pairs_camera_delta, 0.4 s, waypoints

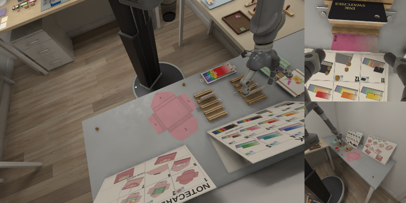R 507 -75 652, 32 78 54, 92 -39 2, 105, tips 0 -66 176, 30 125 157, 0 63 178, -30 125 157. Base. Camera 1516, -16 -41 -90

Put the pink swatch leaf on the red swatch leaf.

position x=+5 y=+15 z=+33 rotation rx=-12.0 ry=+5.0 rz=-0.4 grip=+1 thumb thumb_x=+0 thumb_y=-1 thumb_z=+0 index index_x=+0 index_y=+0 index_z=+1 middle middle_x=+0 middle_y=+0 middle_z=+0 ring ring_x=+0 ring_y=+0 ring_z=+0 | base forward=+0 left=+0 turn_left=+0.0
